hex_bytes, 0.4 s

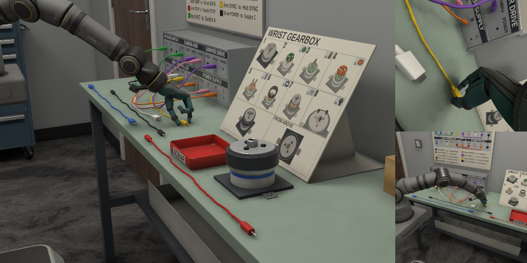R -55 411 1435, 21 93 -31, 88 -4 47, 10, tips 12 24 104, 13 56 106, 6 37 62. Base. Camera 1224, -1 30 96, 100 4 0

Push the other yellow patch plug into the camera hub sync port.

800800800800800800FFF8068367FC8017B1800800800800800800800
